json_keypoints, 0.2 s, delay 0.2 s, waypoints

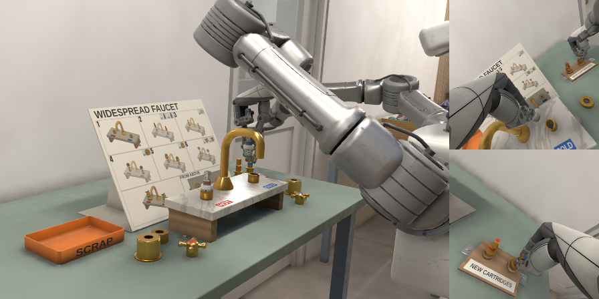R 740 -370 66, 5 0 -100, 100 -5 5, 1, tips 16 38 135, 17 63 136, 7 47 80, -11 43 72. L 571 -83 200, 5 0 -100, -100 0 -5, 1, tips 16 -37 134, 17 -60 136, 7 -49 68, -11 -47 61. Base. Camera -112 996 428, 56 -80 -21, -81 -58 5
{"right": {"points": [734.4, -370.0, 186.3, 729.6, -369.7, 65.9, 750.6, -370.7, 66.9], "thumb": [16.4, 37.9, 135.1], "index": [17.2, 63.3, 136.3], "middle": [6.7, 47.1, 80.4], "ring": [-10.7, 43.4, 71.5]}, "left": {"points": [564.0, -82.8, 319.9, 560.1, -82.5, 199.6, 581.1, -82.6, 200.7], "thumb": [16.3, -37.1, 134.3], "index": [17.3, -60.1, 135.8], "middle": [7.1, -48.6, 67.8], "ring": [-10.7, -46.5, 60.6]}, "base": [0.0, 0.0, 0.000]}

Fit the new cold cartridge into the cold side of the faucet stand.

{"right": {"points": [735.4, -369.9, 186.8, 731.1, -369.7, 66.5, 751.0, -370.6, 67.4], "thumb": [17.5, 51.2, 130.2], "index": [19.0, 50.6, 131.0], "middle": [6.7, 47.2, 76.1], "ring": [-10.7, 43.5, 67.3]}, "left": {"points": [619.5, -9.2, 348.6, 615.8, -9.0, 228.2, 635.8, -9.0, 229.3], "thumb": [17.3, -51.0, 129.4], "index": [19.2, -46.7, 131.0], "middle": [7.1, -48.6, 68.1], "ring": [-10.7, -46.6, 60.6]}, "base": [0.0, 0.1, 0.000]}
